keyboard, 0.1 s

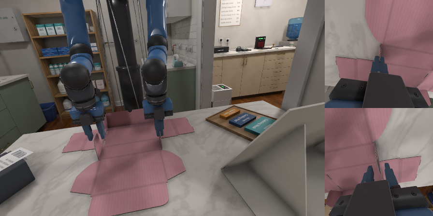R -261 307 488, -2 99 14, -99 0 -16, 32. L -34 316 500, -1 100 6, -99 0 -16, 2. Base. Camera 378, -3 41 91, 100 8 0

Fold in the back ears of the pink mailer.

L> r1 w2 k2 x2
